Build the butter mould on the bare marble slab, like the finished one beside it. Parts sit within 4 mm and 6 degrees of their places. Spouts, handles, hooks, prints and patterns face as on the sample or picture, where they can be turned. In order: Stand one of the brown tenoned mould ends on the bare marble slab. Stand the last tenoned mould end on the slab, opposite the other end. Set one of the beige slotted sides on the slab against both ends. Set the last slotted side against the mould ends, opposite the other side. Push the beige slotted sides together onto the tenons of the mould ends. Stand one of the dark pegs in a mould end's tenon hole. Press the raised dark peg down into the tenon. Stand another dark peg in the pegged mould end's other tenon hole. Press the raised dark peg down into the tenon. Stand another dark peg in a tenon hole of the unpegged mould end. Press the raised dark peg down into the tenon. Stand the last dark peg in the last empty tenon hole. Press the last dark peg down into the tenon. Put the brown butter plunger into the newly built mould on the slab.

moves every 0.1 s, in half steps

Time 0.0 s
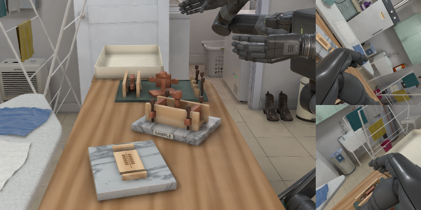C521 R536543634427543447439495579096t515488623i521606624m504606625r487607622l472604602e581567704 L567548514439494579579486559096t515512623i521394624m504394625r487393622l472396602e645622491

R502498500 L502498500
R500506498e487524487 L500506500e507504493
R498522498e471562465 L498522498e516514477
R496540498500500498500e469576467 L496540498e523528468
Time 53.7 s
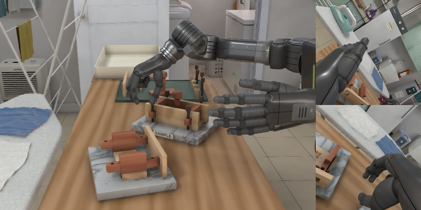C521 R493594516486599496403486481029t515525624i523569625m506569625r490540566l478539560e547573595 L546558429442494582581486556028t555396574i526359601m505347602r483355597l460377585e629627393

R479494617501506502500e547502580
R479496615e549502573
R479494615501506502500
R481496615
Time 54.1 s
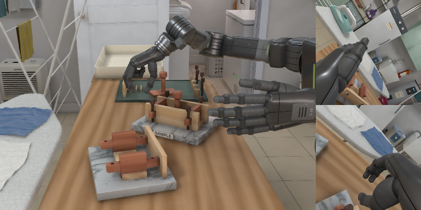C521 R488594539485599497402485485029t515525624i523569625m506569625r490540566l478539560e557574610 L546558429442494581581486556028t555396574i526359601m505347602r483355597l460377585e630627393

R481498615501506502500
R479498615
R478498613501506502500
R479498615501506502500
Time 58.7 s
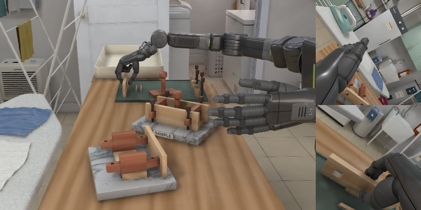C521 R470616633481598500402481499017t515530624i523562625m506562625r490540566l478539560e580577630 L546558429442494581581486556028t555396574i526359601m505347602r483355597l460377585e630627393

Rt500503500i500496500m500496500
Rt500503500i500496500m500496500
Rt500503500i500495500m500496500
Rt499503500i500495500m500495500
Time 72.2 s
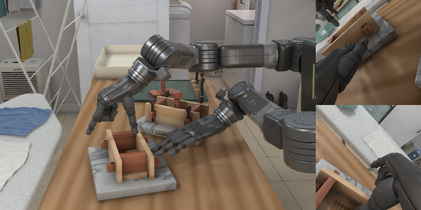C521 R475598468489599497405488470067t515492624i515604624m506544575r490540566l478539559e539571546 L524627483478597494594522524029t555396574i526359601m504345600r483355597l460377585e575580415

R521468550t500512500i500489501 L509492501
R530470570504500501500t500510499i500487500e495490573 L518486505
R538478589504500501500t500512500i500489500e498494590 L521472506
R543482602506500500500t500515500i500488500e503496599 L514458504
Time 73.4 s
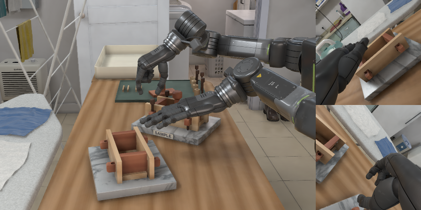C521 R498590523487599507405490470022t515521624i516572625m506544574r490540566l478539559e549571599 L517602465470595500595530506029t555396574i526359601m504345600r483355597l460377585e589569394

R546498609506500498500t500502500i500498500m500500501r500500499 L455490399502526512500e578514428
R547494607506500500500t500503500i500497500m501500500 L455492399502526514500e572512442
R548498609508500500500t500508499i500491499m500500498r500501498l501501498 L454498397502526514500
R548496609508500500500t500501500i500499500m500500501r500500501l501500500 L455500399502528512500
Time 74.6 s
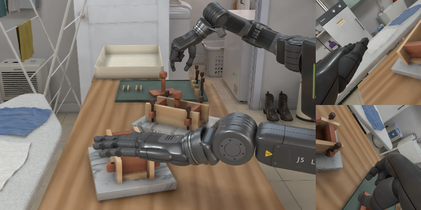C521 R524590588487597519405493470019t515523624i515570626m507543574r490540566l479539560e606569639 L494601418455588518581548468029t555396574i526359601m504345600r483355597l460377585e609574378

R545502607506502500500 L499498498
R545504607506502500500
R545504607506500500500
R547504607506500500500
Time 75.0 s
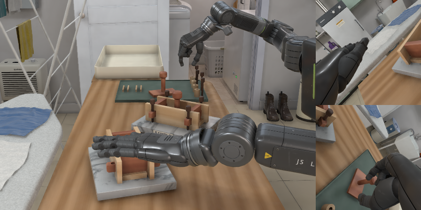C521 R533591609487596523405494470019t515523624i515570626m507543574r490540566l479539560e628569640 L493601418455588518581548467029t555396574i526359601m504345600r483355597l460377585e609574378

R546508603506500500500e584512487
R543510600e569514485
R538512589504500501500e560516486
R534514577504500501500e546510486
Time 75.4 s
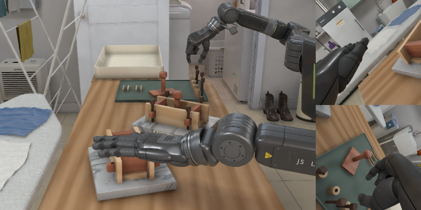C521 R541593629486596526405494470019t515523624i515570626m507543574r490540566l479539560e643571637 L494601418455588518581548467029t555396574i526359601m504345600r483355597l460377585e609574378

R526520557504500501500e536512489
R517526535
R507522517
R504512505502502499500
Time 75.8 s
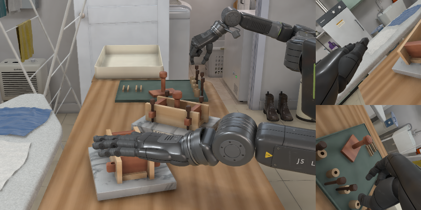C521 R545598638486595527405495469019t515523624i515570626m507543574r490540566l479539560e648573635 L494601418455588518581548467029t555396574i526359601m504345600r483355597l460377585e609574378

hold
hold
hold
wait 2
R499498496 L501500496
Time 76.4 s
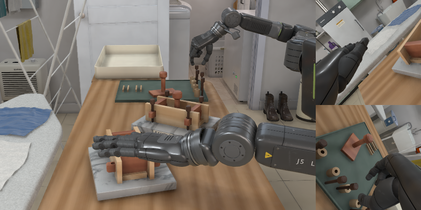C521 R545598638486595528405495470019t515523624i515570626m507543574r490540566l479539560e649573635 L494601418455588518581548467029t555396574i526359601m504345600r483355597l460377585e609574378

hold
R499498496
hold
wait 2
R499510498
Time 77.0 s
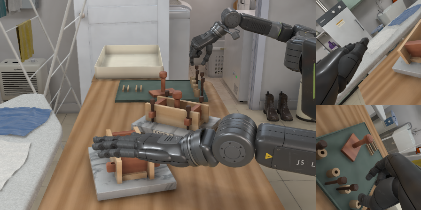C521 R545598637486595528405495470019t515523624i515570626m507543574r490540566l479539560e648573635 L494601417455588518581548467029t555396574i526359601m504345600r483355597l460377585e609574378

R499522498
R502530499
R502528499
R502524499
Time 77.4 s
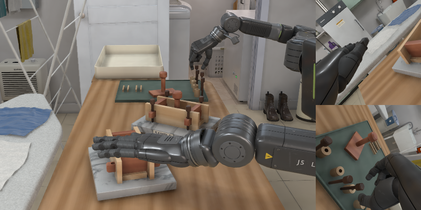C521 R545604637486595528405495470019t515523624i515570626m507543574r490540566l479539560e650573635 L494601417455588518581548467029t555396574i526359601m504345600r483355597l460377585e609574378

R501518498
hold
R499502498
hold
hold
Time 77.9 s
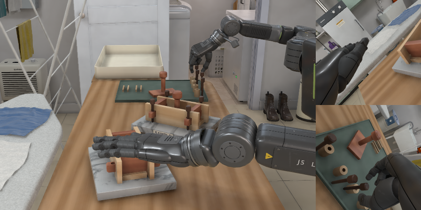C521 R545606637486595528405495470019t515523624i515570626m507543574r490540566l479539560e650573635 L494601417455588518581548467029t555396574i526359601m504345600r483355597l460377585e609574378

hold
Rt500506500i500494500
hold
Ri500494500
Rt500505500i501493500
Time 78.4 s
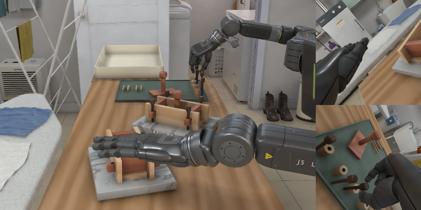C521 R545606637486595528405495470010t515529624i515564626m507543574r490540566l479539560e650573635 L494601417455588518581548467029t555396574i526359601m504345600r483355597l460377585e609574378

Rt500504500i501494500
Rt500504500i501493500
Rt500505500i501493500
Rt501504499i501495498r500500499
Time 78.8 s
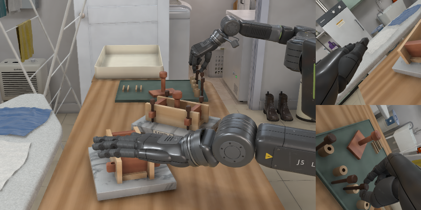C521 R545606637486595528405495470005t515532625i516559627m507543574r490540566l479539560e650573635 L494601417455588518581548467029t555396574i526359601m504345600r483355597l460377585e609574378

Rt501509497i501491496m500500497r500500497l500500498
Rt502514495i502487494
R502484499m500500497r500500497l501500497
R502456499t501514496m500500497r500500497l501501497e490500503
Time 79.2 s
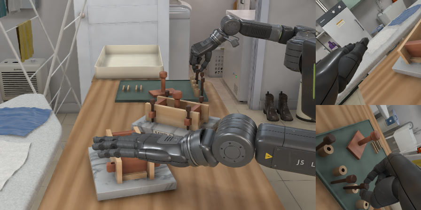C521 R545605638486595528405495470003t516533624i516558625m507544571r490540563l479539557e650573635 L494601417455588518581548467029t555396574i526359601m504345600r483355597l460377585e609574378

R498430492500498500500m500500497r500500497e483498507
R492414481500496500500m500500497r500500497l500500498
R481418460500494500500m500500497r500500497l500500498
R467428433500490500500
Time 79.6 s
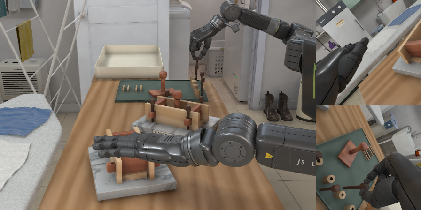C521 R542589633485595527406495467003t515533624i516558625m507544567r491540559l479540554e645571637 L494601417455588518581548467029t555396574i526359601m504345600r483355597l460377585e609574378

R456444411500488500500m500500497r500501497l500501498
R453458399500486500500
R451470394500486500500m500500497l500501498e405492512
R449476394500486500500r499501499e398496508
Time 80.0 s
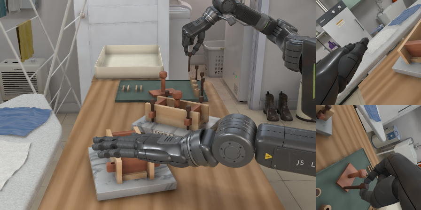C521 R533582613483595526409495459003t515533624i516558625m507544564r491541557l479541552e629568640 L494601417455588518581548467029t555396574i526359601m504345600r483355597l460377585e609574378

R448480392500484500500e392502503
R448484392500484500500t500513496m500501499r499501499l500501499
R450486392500484500500
R451490394500486500500
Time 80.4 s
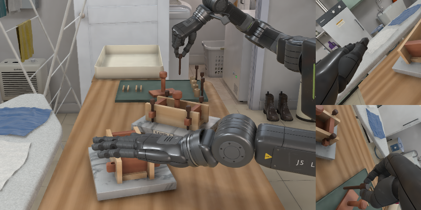C521 R522579592481595524414496449004t515533624i516558625m507545563r490542556l478542551e607569639 L493601417455588518581548467029t555396574i526359601m504345600r483355597l460377585e609574378

R450490392501484502500 L502498499
R448492392501484502500
R448494392499484502500
R450496392498486501500
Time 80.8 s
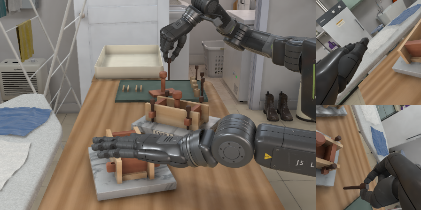C521 R512578571478595522420495441004t515533624i516558625m507545563r490542556l478542551e584570632 L493601417455588518581548467029t555396574i526359601m504345600r483355597l460377585e609574378

R451496394500486500500e400498439
R450496392500484500500
R451496394501484502500
R451500394501484502500
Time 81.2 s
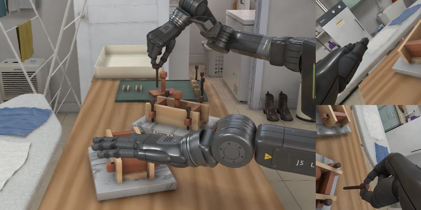C521 R501578550476595520426496433004t515533624i516558625m507545563r490542556l478542551e565570619 L493601417455588518581548467029t555396574i526359601m504345600r483355597l460377585e609574378

R451498394501486502500
R450500392499484502500
R451500394498484501500
R452500396498484501500
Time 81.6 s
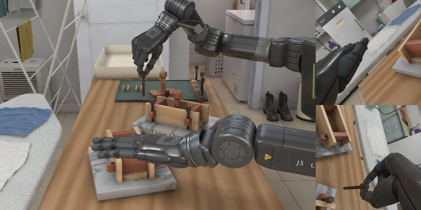C521 R491578529474595517434496425004t515533624i516558625m507545563r490542556l478542551e551570603 L493601417455588518581548467029t555396574i526359601m504345600r483355597l460377585e609574378

R452500396501486502500e452488410
R449502394501486502500
R448502392499484502500
R449504394499484502500
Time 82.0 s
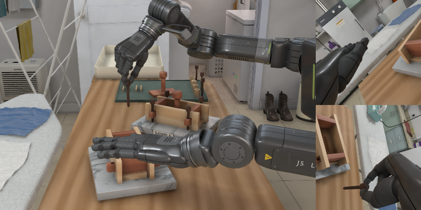C521 R481579508473595515442496419004t515533624i516558625m507545563r490542556l478542551e543568584 L493601417455588518581548467029t555396574i526359601m504345600r483355597l460377585e609574378

R452508396499486502500
R453510399499486502500
R456512411498486501500
R462514424498488501500
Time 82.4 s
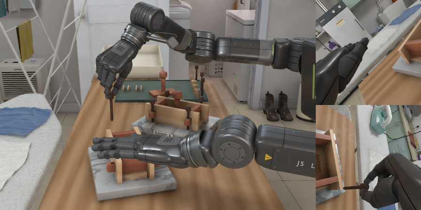C521 R471582488472595512450496414004t515533624i516558625m507545563r490542556l478542551e539566564 L493601417455588518581548467029t555396574i526359601m504345600r483355597l460377585e609574378

R472518444499492502500
R483524465499494502500
R491522484
hold
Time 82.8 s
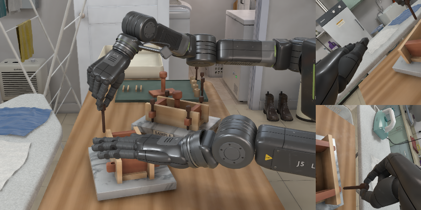C521 R468586481471595510453495412004t515533624i516558625m507545563r490542556l478542551e539567554 L493601417455588518581548467029t555396574i526359601m504345600r483355597l460377585e609574378

hold
R501498504
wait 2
R503502503502500499500
R503508503
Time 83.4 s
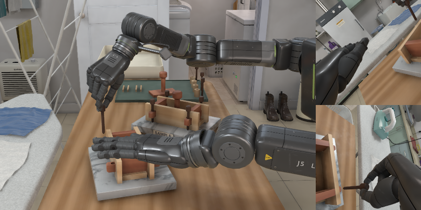C521 R468587481471595511453496412004t515533624i516558625m507545563r490542556l478542551e538568554 L493601417455588518581548467029t555396574i526359601m504345600r483355597l460377585e609574378

R504510505504500501500
R504510505
R504510505
R503510503
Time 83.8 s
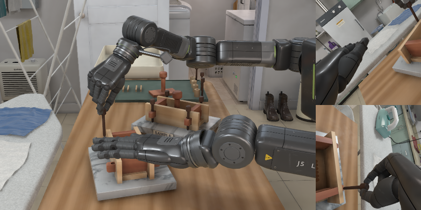C521 R468590482470595513453497412004t515533624i516558625m507545563r490542556l478542551e538569555 L493601417455588518581548467029t555396574i526359601m504345600r483355597l460377585e609574378

R503510503
R506510505
R506510505
R503508503
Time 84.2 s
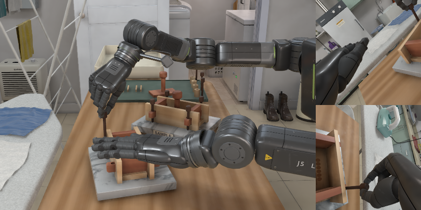C521 R468592482470595513453497412004t515533624i516558625m507545563r490542556l478542551e538570556 L493601417455588518581548467029t555396574i526359601m504345600r483355597l460377585e609574378

R502508501
R502506501
R502506501e500496500
R501506502
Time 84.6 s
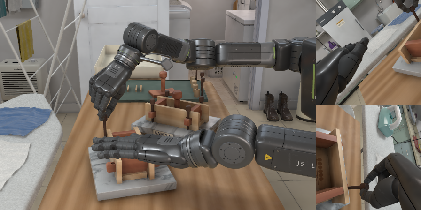C521 R468594482470595513453497412004t515533624i516558625m507545563r490542556l478542551e538571556 L493601417455588518581548467029t555396574i526359601m504345600r483355597l460377585e609574378

hold
hold
R501498502
Rt502513496i502487496r500501500
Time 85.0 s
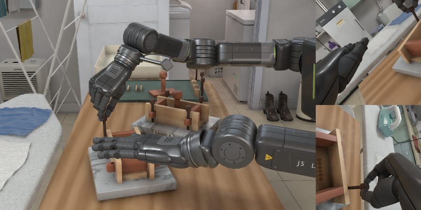C521 R468594482470595513453497412004t514533624i516558625m507545563r490542556l478542551e538571556 L493601417455588518581548467029t555396574i526359601m504345600r483355597l460377585e609574378

R503498503
R503498503
hold
hold
Rt501510497i501490497
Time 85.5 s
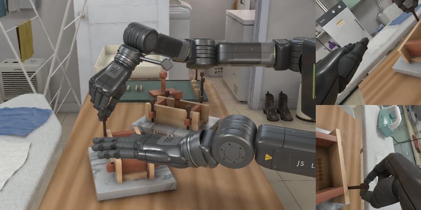C521 R468594482470595513453497412004t515533624i516558626m507545563r490543556l478542551e538570556 L493601417455588518581548467029t555396574i526359601m504345600r483355597l460377585e609574378

Rt500503499i500497499
Rt500499500i500501500
Rt500499500i500501500
Rt500498500i500502500
Rt500498500i500502500
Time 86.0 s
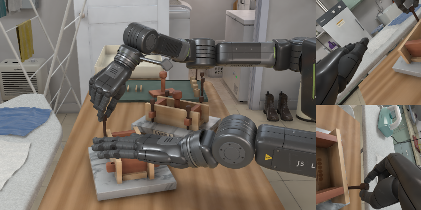C521 R468594482470595513453497412007t515531624i516560626m507545563r490543556l478542551e538571556 L493601417455588518581548467029t555396574i526359601m504345600r483355597l460377585e609574378

Rt500494500i499507499m500500502r500499501l500499501
Rt500491500i499510499m500501504r500497503
Rt500494500m500499507r500498506l501498505
Ri500504500m500499504r500499504l501499503
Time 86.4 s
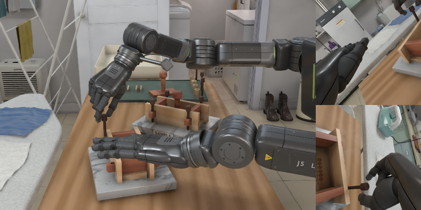C521 R468594482470595513453497412019t515523624i515570625m507545568r490540560l478540554e538571556 L493601417455588518581548467029t555396574i526359601m504345600r483355597l460377585e609574378

R503494503m499498505r500500503l501499506
R504474505m499499504r500500502
R505454509r500500502l500499504
R520448532m500500502r500500502l500500502
